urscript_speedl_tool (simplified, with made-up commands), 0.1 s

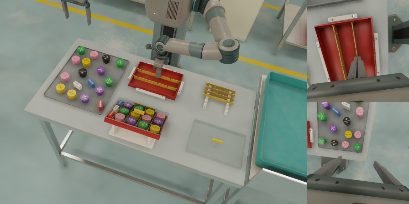R -345 1044 1294, 0 100 0, -94 0 33, 128. L 134 1255 1087, -1 100 0, 31 0 95, 2. Base. Camera 1277, 7 81 58, 100 -8 0

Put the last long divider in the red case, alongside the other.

right: speedl(in_tool([0.000, 0.000, 0.000, 0.00, 0.00, 0.00]), a=5)
right: rq_move(0)
left: speedl(in_tool([-0.003, -0.005, -0.001, 0.04, -0.03, 0.00]), a=5)
left: rq_move(221)
set_base([0.000, 0.000, 0.00])
